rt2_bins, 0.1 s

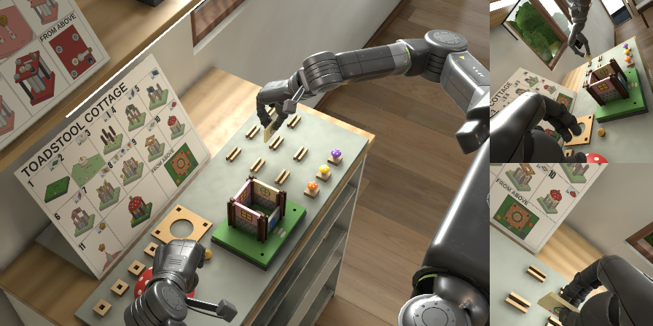R 529 -194 987, 0 0 -100, 100 0 0, 2, tips 15 38 124, 24 54 126, 7 54 126, -10 42 57, -22 41 52. L 430 254 1042, 13 -28 -95, -40 86 -31, 20, tips 15 -29 124, 24 -64 125, 6 -65 125, -10 -41 66, -21 -39 60. Base. Camera 41 686 2014, 35 -55 -76, -84 -54 0

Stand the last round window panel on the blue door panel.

0 119 143 133 127 128 128 255 128 128 128 128 128 128 128 128 128 128 129 127 128 129 127 128 128 128 128 128 128 201 128 128 128 128 128 128 128 128 128 128 128 128 128 128 128 128 128 128
